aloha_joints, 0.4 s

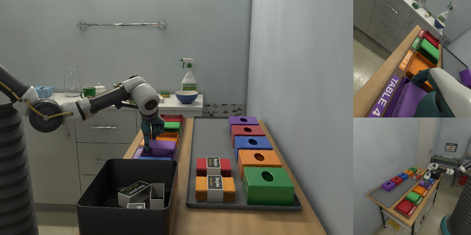R joints 35 6 74 36 -88 -56, 570 -188 54, 0 -1 -100, 52 86 -1, 73, tips 15 2 125, 24 89 126, 6 91 126, -10 43 56, -22 41 51. Torso joints 399. Base. Camera 174 -1282 486, 41 87 -28, 91 -42 -1
[0.609, 0.106, 1.288, 0.636, -1.543, -0.977, 0.76, 0.015, 0.002, 0.125, 0.024, 0.089, 0.126, 0.006, 0.091, 0.126, -0.010, 0.043, 0.056, -0.022, 0.041, 0.051, 0.399, 0.000, 0.000, 0.000]

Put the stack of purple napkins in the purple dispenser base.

[0.602, 0.104, 1.282, 0.634, -1.529, -0.985, 0.61, 0.015, 0.014, 0.125, 0.023, 0.083, 0.126, 0.006, 0.085, 0.125, -0.010, 0.043, 0.056, -0.021, 0.041, 0.051, 0.399, 0.000, 0.000, 0.000]
